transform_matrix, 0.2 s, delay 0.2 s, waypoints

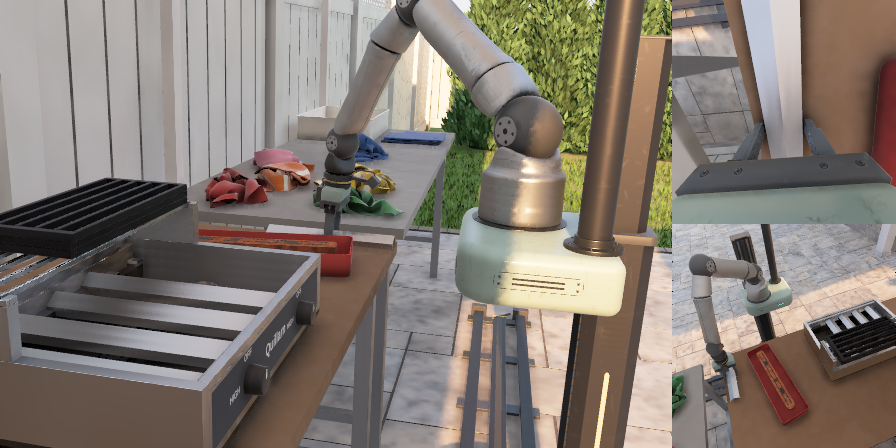R 449 -311 -10, 9 0 -100, 2 100 0, 58. Camera 111 1259 441, 20 -95 -26, -98 -21 3
matrix: -0.996 0.020 0.089 0.449 0.020 1.000 -0.002 -0.311 -0.089 0.000 -0.996 -0.010; gripper: 0.058

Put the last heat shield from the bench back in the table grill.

matrix: -0.996 0.013 0.089 0.449 0.013 1.000 -0.001 -0.311 -0.090 0.000 -0.996 -0.008; gripper: 0.040
